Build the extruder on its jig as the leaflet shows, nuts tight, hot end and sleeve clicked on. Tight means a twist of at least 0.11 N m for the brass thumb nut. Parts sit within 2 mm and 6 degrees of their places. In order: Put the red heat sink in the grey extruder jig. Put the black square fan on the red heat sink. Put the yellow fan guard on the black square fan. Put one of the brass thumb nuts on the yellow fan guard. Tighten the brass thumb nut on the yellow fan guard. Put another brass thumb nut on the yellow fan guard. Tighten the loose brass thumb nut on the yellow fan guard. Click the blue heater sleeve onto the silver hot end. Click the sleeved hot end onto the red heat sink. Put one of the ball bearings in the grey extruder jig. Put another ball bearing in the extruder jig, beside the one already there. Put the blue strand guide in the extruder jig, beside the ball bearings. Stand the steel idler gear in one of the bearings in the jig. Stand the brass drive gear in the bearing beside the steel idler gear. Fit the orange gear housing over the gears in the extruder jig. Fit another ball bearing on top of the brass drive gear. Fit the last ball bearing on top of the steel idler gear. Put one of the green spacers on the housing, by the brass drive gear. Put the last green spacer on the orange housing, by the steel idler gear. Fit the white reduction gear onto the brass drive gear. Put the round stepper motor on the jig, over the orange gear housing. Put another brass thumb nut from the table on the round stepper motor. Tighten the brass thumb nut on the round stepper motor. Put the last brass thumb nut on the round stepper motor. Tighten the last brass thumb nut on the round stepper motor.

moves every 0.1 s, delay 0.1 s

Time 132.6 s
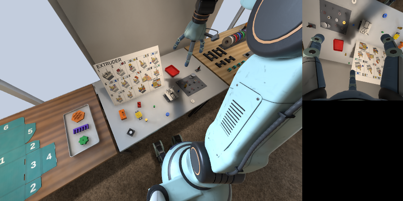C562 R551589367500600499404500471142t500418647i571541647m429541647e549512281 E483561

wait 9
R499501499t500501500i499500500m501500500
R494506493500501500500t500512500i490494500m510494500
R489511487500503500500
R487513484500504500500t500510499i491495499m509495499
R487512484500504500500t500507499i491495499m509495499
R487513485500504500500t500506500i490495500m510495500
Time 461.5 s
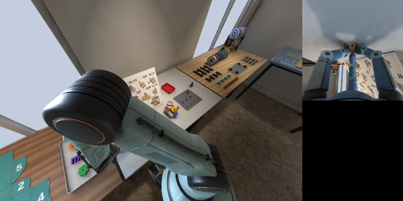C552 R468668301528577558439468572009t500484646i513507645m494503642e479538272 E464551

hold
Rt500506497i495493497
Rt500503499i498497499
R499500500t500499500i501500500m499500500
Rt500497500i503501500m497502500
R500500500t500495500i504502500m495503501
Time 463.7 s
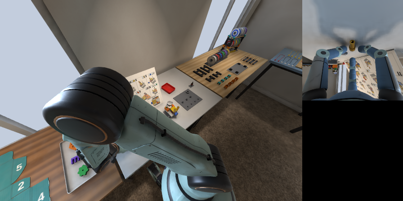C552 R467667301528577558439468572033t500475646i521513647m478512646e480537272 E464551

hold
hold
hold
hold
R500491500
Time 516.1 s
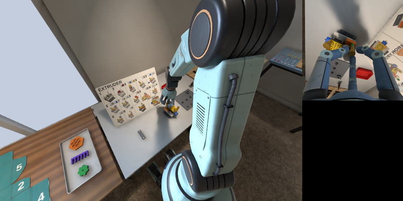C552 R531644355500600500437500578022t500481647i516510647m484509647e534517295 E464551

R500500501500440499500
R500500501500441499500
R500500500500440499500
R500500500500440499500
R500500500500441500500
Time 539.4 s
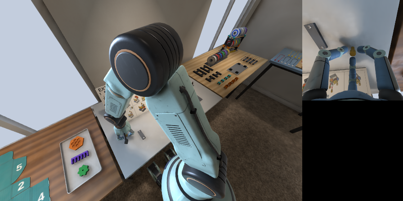C552 R462665307501600499401501510028t500478647i519511646m481511646e501526290 E464551

hold
Rt500505500i496498500m504498500
Rt500505500i496497500m504497500
Rt500505500i496497500m504497500
Rt500505500i496497500m504497500
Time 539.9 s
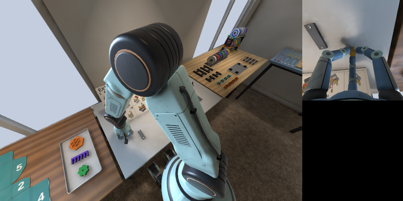C552 R462665307501600499401501510015t500486647i514508647m486508647e501526290 E464551

Rt500501500i495498500m501500500
Rt500503498i496498498m504498498
Rt500507496i492496495m509495495
hold
Rt500506497
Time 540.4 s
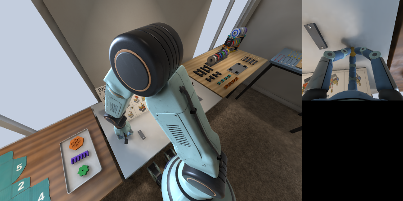C552 R462665307501600499401501510012t500487646i512507646m487507647e501526290 E464551

Ri494495496
hold
hold
R504485502500499500500
R510471507500497500500
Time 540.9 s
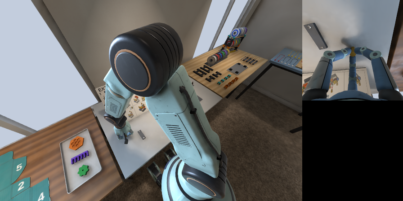C552 R462662308501600499400501510012t500487646i512507646m487507647e503525289 E464551

R526469518500491500500
R541474528500485500500
R549478534500481500500t500507497i492495496m509495495
R551481536501477499500i491495495m510494494
R553481538501474499500t500508496i490494495m511494494
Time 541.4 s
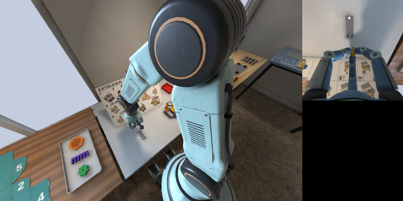C552 R483648322499600500402499481011t500487646i512507646m488507646e521516286 E464551

R554481538500472499500
R553481537500472498500
R553481538501471498500
R552481537501472498500
R554482537501472498500
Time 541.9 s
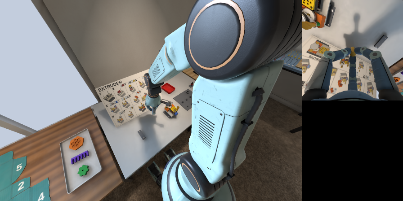C552 R508639340500600499421500438011t500487646i512507646m488507646e530513284 E464551

R553485537501473499500
R554489538500474499500
R549498535500479498500
R542507530501484498500
R529517521501490499500
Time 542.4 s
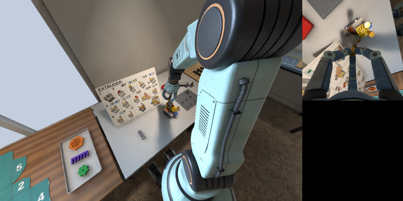C552 R538634361500600500458500409011t500487646i512507646m488507646e536516293 E464551

R515523511500495499500
R505517504
hold
hold
R500500500
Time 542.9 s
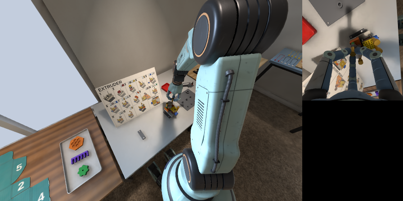C552 R542641363501600500462500407011t500487646i512507646m488507646e537519300 E464551

hold
R501502500501501500500i489494494m510493494
R501504500
R501505500501501501500
R500504500
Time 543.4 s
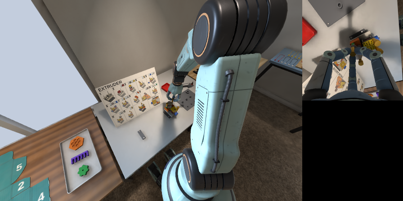C552 R542642363501600501461501408011t500487646i512507646m488507646e537519300 E464551

R500504500
R500504500
R500504500
R500500500
hold
hold
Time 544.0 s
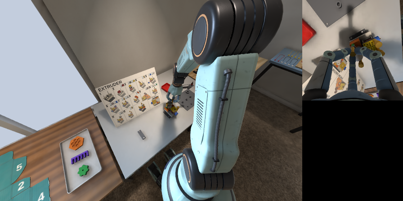C552 R542644363500600501461501408011t500487646i512507646m488507646e537519301 E464551

hold
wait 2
R500500501500504500500
R500500501500524500500
R500500501500546500500
R500500500500557500500
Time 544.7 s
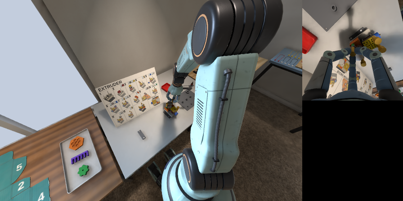C552 R542644363501600501431501427011t500487646i512507646m488507646e537519301 E464551

R500500500500559501500
R500500501500559501500
R500500501500559501500
R500500500500559500500
R500500500500560500500
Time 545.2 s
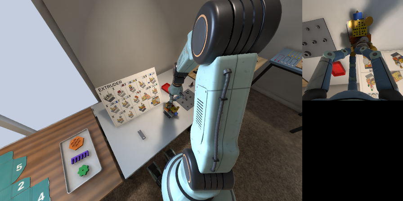C552 R542644363501600500404501528011t500487646i512506646m488507646e537519301 E464551

R500500500500560501500
R500500500500560501500
R500500500500559501500
R500500500500559501500
R500499500500560501500
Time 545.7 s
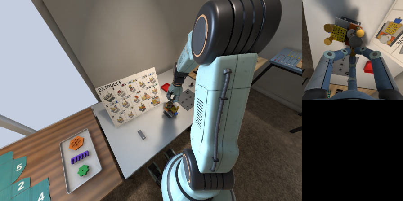C552 R542644363499600500482500598011t500487646i512506646m488507646e537519301 E464551

R500499500500560501500
R500500500500560500500
R500500500500560500500
R500499500500559501500
R500499500500559501500
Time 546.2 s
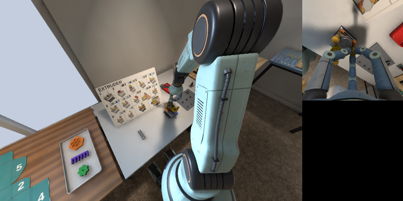C552 R542644363499600500581501559011t500487646i512506646m488507646e537519301 E464551

R500500500500558500500
R500500501500559500500
R500499501501559501500
R500499500501558501500
R500499500500560501500
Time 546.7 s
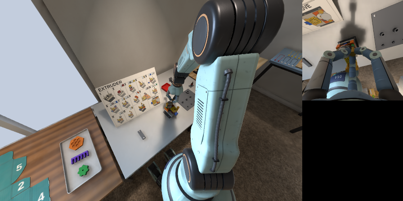C552 R542644363499600502589502455011t500487646i512507646m488507646e537519301 E464551

R500500501500559501500
R500500501500560500500
R500499500500555500500t500506497i492495496m507495496
R500499500500533500500t500502499i497498499m503498499
R500499500500503500500t500499500i501500500m499500500
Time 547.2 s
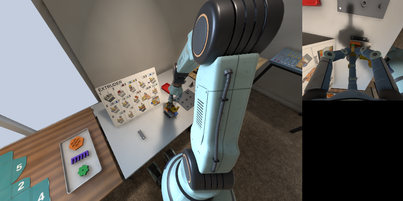C552 R542644363501600502516502401012t500487646i512507646m487507646e537519300 E464551

R500500500500473500500t500497500i503502500m497501500
R500500500500452500500t500497500m497501500
R500500500500442499500
R500500500500440499500t500498500m500501500
R500500499500441499500m500501500
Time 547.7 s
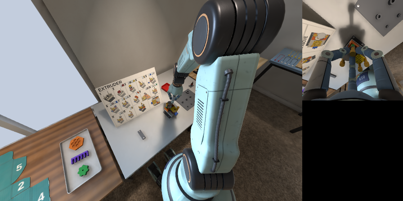C552 R542643363500600502576501435019t500483646i515509646m484508647e537519300 E464551

R500501500500440499500t500499500i501500500
R500501500500440499500t500499500
R500500500499440500500
R500500500499440500500
R500500500500441499500i500501500
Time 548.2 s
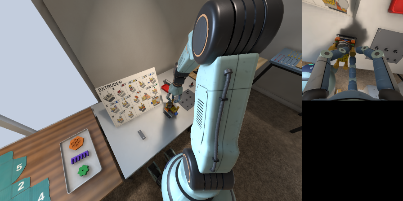C552 R542644363499600500586501551020t500482646i516509646m484509647e537519301 E464551

R500500500500441499500
R500500500500440499500
R501500500500441500500
R500500500500441500500
R500500500500441499500
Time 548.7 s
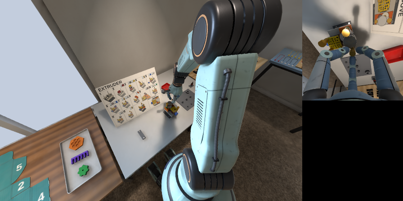C552 R542644363499600500493500600021t500482646i516509646m484509647e537519301 E464551

R500500500500441499500
R500500500500440499500
R500500500500441499500
R500500500500440499500
R500500500500441500500
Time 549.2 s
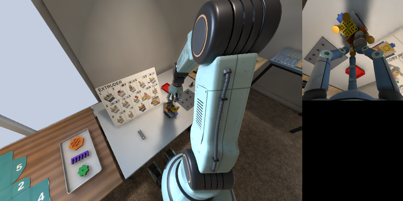C552 R542644363501600500408501539021t500482646i516509646m484509647e537519301 E464551

R500500500500440500500
R500500500500441499500
R499500500500440499500
R499500500500440499500t500505500i496497500m504498500
R500500500500441499500
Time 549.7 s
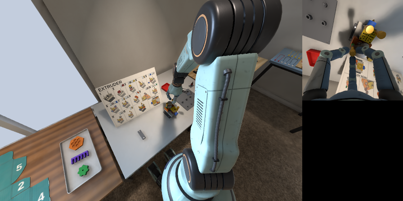C552 R542644363501600501424501434019t500483646i515509647m485509647e537519301 E464551

R500500500500445499500i496497500m504498500
R500500500500466500500t500499500i500499500m505497500
R500501500500487500500t500503499i496498498m504498498
Rt500506497i492495495m507496495
Rt500507497m508496495
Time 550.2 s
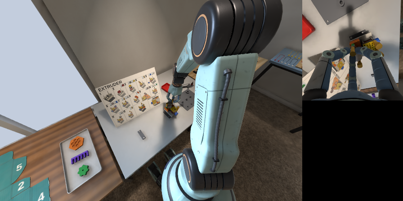C552 R542644363501600501468501405013t500486647i513508647m488507647e537519301 E464551

R501500500500504500500
R500499500500525500500t500505498
R500499500500547501500
R500500500500558501500t500506497i491495496
R500500500500559500500t500507497i490495495m509495495
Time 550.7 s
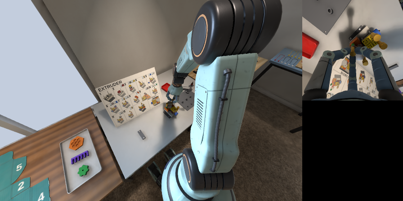C552 R542644363500600501429501430012t500486646i513507646m488507646e537519301 E464551

R500499500500560500500t500508496i489494494m510494494
R500499500500560501500
R500500500500561501500i489495494
R500499500500560501500
R500499500500559501500
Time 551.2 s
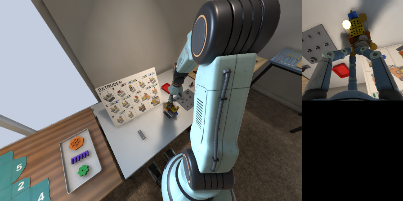C552 R542644363500600500411500545011t500487646i512507646m488506646e537520301 E464551

R500499500500559501500
R500499500500560500500
R500499500500561500500
R500499500500560501500
R500499500500561501500
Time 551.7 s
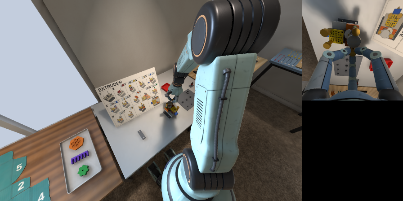C552 R542644363499600500501500600011t500487646i512507646m488506646e537520302 E464551

R500499501500559501500
R499499501500559501500
R500499500501560500500
R500499500501560500500
R500499501500559501500
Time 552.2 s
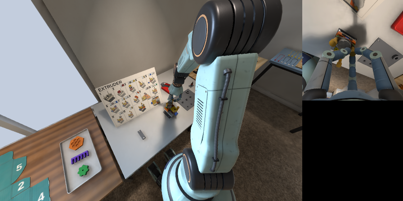C552 R542644363499600501591500542011t500487646i512507646m488506646e537519301 E464551

R500499501500559501500
R500499501500560501500
R500499500500560500500
R500499500500559500500
R500499501500560500500m510495495
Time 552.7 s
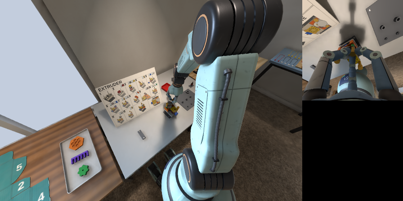C552 R542644363500600501578501438011t500487646i511508646m488506646e537519301 E464551

R500499500500561501500
R500499500501556501500t500506497i492496496m508496496
R500499500500532500500t500502499i497498499m503499499
R500499500500504500500t500499500i501500500m499500500
R500499500500473499500t500497500i503501500m497501500
